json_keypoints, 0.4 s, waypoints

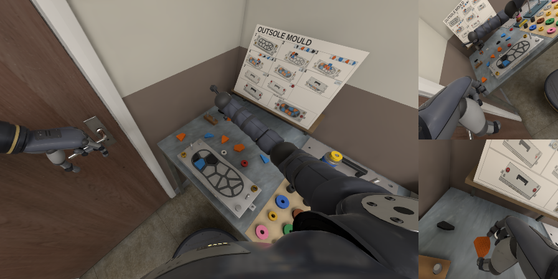R 671 -282 71, 21 4 -98, 30 -95 2, 32, tips 15 14 124, 15 78 125, 7 44 68, -10 40 61, -21 40 55. L 409 260 263, 0 0 -100, -44 90 0, 40, tips 15 -9 124, 15 -85 125, 6 -43 74, -10 -40 66, -22 -39 60. Base. Head -14 52. Camera 123 -18 630, 60 -15 -79, -25 -97 0
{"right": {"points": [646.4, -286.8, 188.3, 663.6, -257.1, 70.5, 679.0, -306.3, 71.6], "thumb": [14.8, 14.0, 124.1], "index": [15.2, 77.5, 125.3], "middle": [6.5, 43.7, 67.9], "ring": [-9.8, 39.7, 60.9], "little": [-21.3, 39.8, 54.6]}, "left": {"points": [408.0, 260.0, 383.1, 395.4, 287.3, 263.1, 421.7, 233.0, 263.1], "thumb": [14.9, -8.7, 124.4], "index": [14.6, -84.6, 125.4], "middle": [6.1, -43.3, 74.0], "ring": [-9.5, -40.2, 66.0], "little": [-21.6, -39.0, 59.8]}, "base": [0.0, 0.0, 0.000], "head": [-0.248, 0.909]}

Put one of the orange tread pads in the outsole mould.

{"right": {"points": [619.2, -259.6, 195.1, 624.3, -230.5, 77.4, 651.1, -256.1, 78.0], "thumb": [15.1, 21.0, 123.5], "index": [15.8, 70.3, 124.6], "middle": [6.6, 44.7, 65.0], "ring": [-9.8, 40.8, 58.0], "little": [-21.4, 41.0, 52.0]}, "left": {"points": [407.9, 259.4, 383.0, 395.3, 287.1, 263.1, 421.7, 232.5, 263.0], "thumb": [14.8, -8.8, 124.4], "index": [14.6, -84.8, 125.4], "middle": [6.1, -43.9, 73.5], "ring": [-9.5, -39.9, 65.3], "little": [-21.5, -39.1, 59.9]}, "base": [0.0, 0.0, 0.001], "head": [-0.247, 0.908]}
